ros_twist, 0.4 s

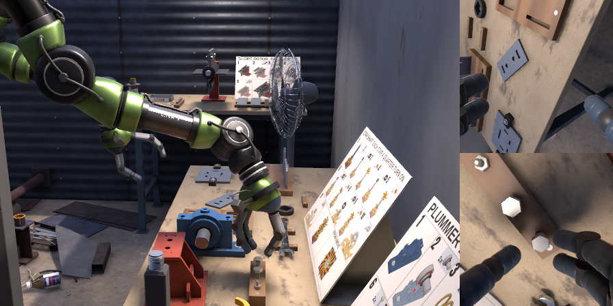R 595 -126 874, 0 0 -100, -86 51 0, 26, tips 0 -22 145, 12 22 146, -12 21 147. L 283 244 938, 70 14 -70, -68 -19 -71, 80, tips 0 50 145, 12 -48 146, -12 -48 146. Base. Camera 599 -1113 1350, -6 96 -27, 100 7 0

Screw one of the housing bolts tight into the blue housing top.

right_twist: {linear: {x: -0.004, y: 0.006, z: -0.048}, angular: {x: 0.00, y: 0.00, z: 0.04}}
right_gripper: {position: 0.026}
right_thumb: {thumb_x: 0.000, thumb_y: 0.000, thumb_z: 0.000}
right_index: {index_x: 0.000, index_y: 0.000, index_z: 0.000}
right_middle: {middle_x: 0.000, middle_y: 0.000, middle_z: 0.000}
left_twist: {linear: {x: 0.000, y: 0.000, z: 0.000}, angular: {x: 0.00, y: 0.00, z: 0.00}}
left_gripper: {position: 0.080}
left_thumb: {thumb_x: 0.000, thumb_y: 0.000, thumb_z: 0.000}
left_index: {index_x: 0.000, index_y: 0.000, index_z: 0.000}
left_middle: {middle_x: 0.000, middle_y: 0.000, middle_z: 0.000}
cmd_vel: {linear: {x: 0.000, y: 0.000}, angular: {z: 0.000}}
